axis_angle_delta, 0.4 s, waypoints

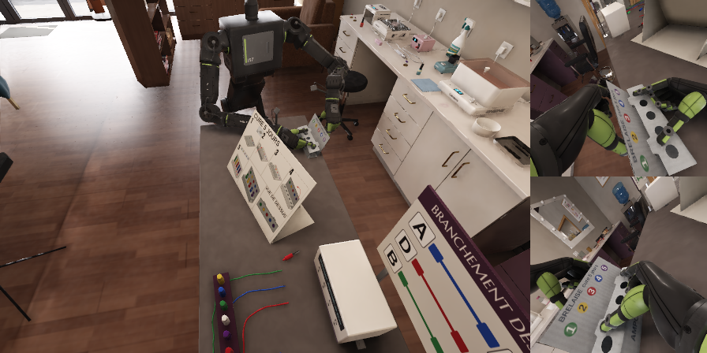R 544 69 46, 20 96 -21, 98 -21 -1, 70, tips 16 -12 123, 16 104 124, 6 44 74, -10 40 66, -22 39 59. L 557 126 76, -5 -25 -97, -98 20 0, 70, tips 17 11 122, 15 -106 123, 6 -44 74, -10 -40 66, -21 -39 60. Base. Camera 1287 -508 842, -59 27 -76, 42 91 0

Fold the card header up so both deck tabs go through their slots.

right position: 0.0 0.2 -0.1; rotation: 0.05 0.41 0.91 0.7; gripper: 7.3; thumb: -0.1 -0.1 0.0; index: 0.0 0.2 -0.1; middle: 0.0 0.0 -0.1; ring: 0.0 0.0 0.1; little: 0.0 0.0 0.0
left position: -0.2 -0.4 -0.3; rotation: -0.96 0.27 -0.01 7.0; gripper: 6.4; thumb: 0.0 -0.3 0.1; index: 0.1 0.7 0.2; middle: 0.0 -0.1 0.0; ring: 0.0 0.0 0.1; little: 0.0 0.0 0.0
base: 0.0 0.0 0.0
